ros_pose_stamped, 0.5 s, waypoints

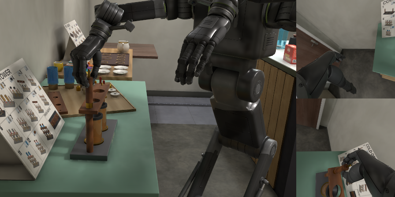R 566 -149 257, 0 1 -100, 100 10 0, 12, tips 13 33 123, 25 62 125, 6 58 124, -10 41 58, -21 40 53. L 511 199 345, 0 0 -100, -100 0 0, 96, tips 15 12 123, 21 -106 124, 4 -106 125, -13 -107 122, -28 -104 102. Base. Camera 1139 633 528, -70 -65 -31, -69 72 4
right_pose: {position: {x: 0.5657, y: -0.1492, z: 0.2569}, orientation: {x: -0.672, y: -0.740, z: -0.002, w: 0.003}}
right_gripper: {position: 0.0119}
right_thumb: {thumb_x: 0.0132, thumb_y: 0.0334, thumb_z: 0.1233}
right_index: {index_x: 0.0248, index_y: 0.0620, index_z: 0.1250}
right_middle: {middle_x: 0.0055, middle_y: 0.0585, middle_z: 0.1243}
right_ring: {ring_x: -0.0097, ring_y: 0.0410, ring_z: 0.0578}
right_little: {little_x: -0.0214, little_y: 0.0401, little_z: 0.0529}
left_pose: {position: {x: 0.5110, y: 0.1991, z: 0.3445}, orientation: {x: -0.707, y: 0.707, z: 0.000, w: 0.000}}
left_gripper: {position: 0.0960}
left_thumb: {thumb_x: 0.0151, thumb_y: 0.0120, thumb_z: 0.1231}
left_index: {index_x: 0.0211, index_y: -0.1057, index_z: 0.1242}
left_middle: {middle_x: 0.0040, middle_y: -0.1062, middle_z: 0.1253}
left_ring: {ring_x: -0.0125, ring_y: -0.1069, ring_z: 0.1215}
left_little: {little_x: -0.0281, little_y: -0.1044, little_z: 0.1022}
base: {forward: 0.0000, left: 0.0000, turn_left: 0.000}

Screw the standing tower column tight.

right_pose: {position: {x: 0.5668, y: -0.1465, z: 0.2567}, orientation: {x: -0.945, y: -0.328, z: 0.000, w: 0.000}}
right_gripper: {position: 0.0000}
right_thumb: {thumb_x: 0.0187, thumb_y: 0.0515, thumb_z: 0.1168}
right_index: {index_x: 0.0220, index_y: 0.0519, index_z: 0.1217}
right_middle: {middle_x: 0.0059, middle_y: 0.0529, middle_z: 0.1217}
right_ring: {ring_x: -0.0107, ring_y: 0.0421, ring_z: 0.0565}
right_little: {little_x: -0.0213, little_y: 0.0409, little_z: 0.0516}
left_pose: {position: {x: 0.5114, y: 0.1996, z: 0.3442}, orientation: {x: -0.707, y: 0.707, z: 0.002, w: 0.000}}
base: {forward: 0.0000, left: -0.0001, turn_left: 0.001}
